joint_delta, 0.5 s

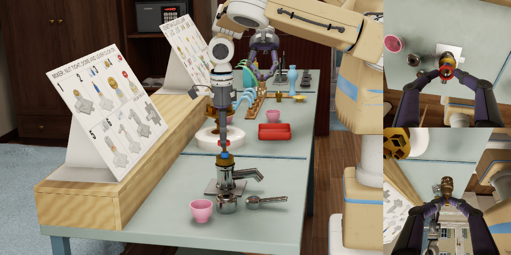R joints 128 52 -118 123 -43 29 -7, 339 -164 242, 0 58 -82, -100 1 0, 1, tips 0 -9 145, 0 9 146. L joints 113 12 -115 95 -69 20 -87, 406 146 142, 1 0 -100, 20 -98 0, 26, tips 0 20 145, 0 -23 146. Torso joints 538. Base. Camera 150 1428 589, 24 -92 -30, -97 -24 -5

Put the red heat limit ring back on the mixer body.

R500501500501500500500499t500530481i500455461 L481501494502511480502485t500486495i500520493 B500500500
